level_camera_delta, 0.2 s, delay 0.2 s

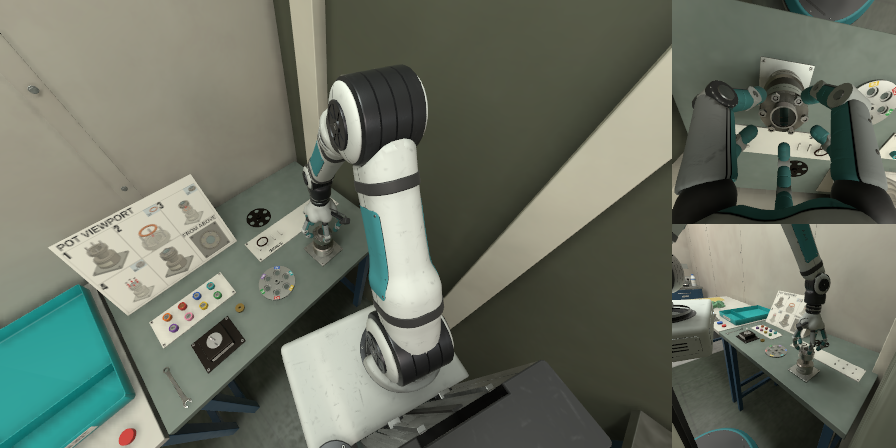R -48 742 534, 0 100 0, -100 0 0, 74, tips 0 -46 147, 42 -13 147, 26 36 147, -26 36 147, -42 -14 147. Camera 885, 0 80 60, 100 0 0

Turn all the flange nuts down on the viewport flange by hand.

R500503500500427501498t500502500i500500500m500499500r500500500l500501500
